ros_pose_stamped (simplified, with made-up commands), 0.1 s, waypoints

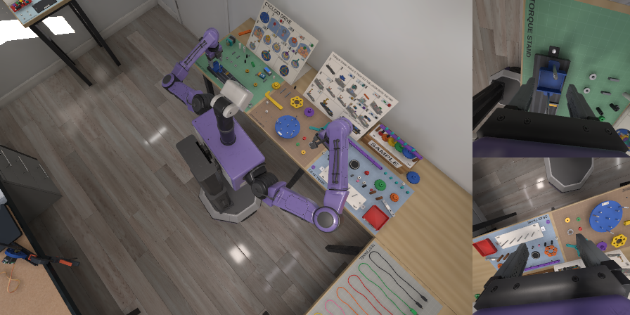R 390 -259 290, 0 0 -100, 0 100 0, 94. L 329 585 74, 0 0 -100, 99 14 0, 63. Base. Camera -127 -380 1374, 15 28 -95, 82 -57 -4
right_pose: {position: {x: 0.3898, y: -0.2593, z: 0.2896}, orientation: {x: 0.000, y: -1.000, z: 0.001, w: 0.000}}
right_gripper: {position: 0.0940}
left_pose: {position: {x: 0.3287, y: 0.5854, z: 0.0742}, orientation: {x: 0.657, y: 0.754, z: -0.001, w: 0.002}}
left_gripper: {position: 0.0633}
base: {forward: 0.0000, left: 0.0000, turn_left: 0.000}

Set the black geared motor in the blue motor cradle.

right_pose: {position: {x: 0.3899, y: -0.2585, z: 0.2899}, orientation: {x: 0.002, y: -1.000, z: -0.003, w: 0.002}}
left_pose: {position: {x: 0.3396, y: 0.5910, z: 0.1091}, orientation: {x: 0.616, y: 0.787, z: -0.004, w: 0.007}}
